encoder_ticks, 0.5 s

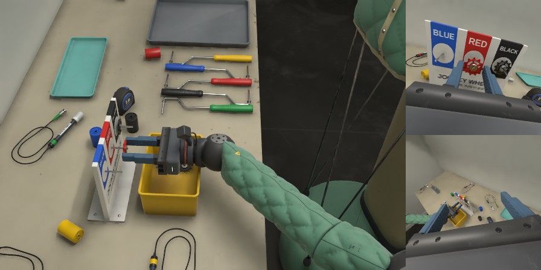R joints 40 71 -16 140 -109 57 30, 622 -269 1368, 74 53 -40, 57 -82 -3, 110. L joints 41 44 -76 111 -46 -51 -80, 793 105 943, 97 -25 0, -25 -97 0, 40. Torso joints 789. Camera 782 883 1762, -15 -69 -71, -98 21 0
2508,2855,1861,3642,809,2693,2387,110,2517,2549,1188,3309,1527,1471,1133,40,789

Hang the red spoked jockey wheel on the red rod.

2508,2855,1861,3643,809,2693,2387,110,2530,2529,1194,3276,1536,1488,1132,30,789
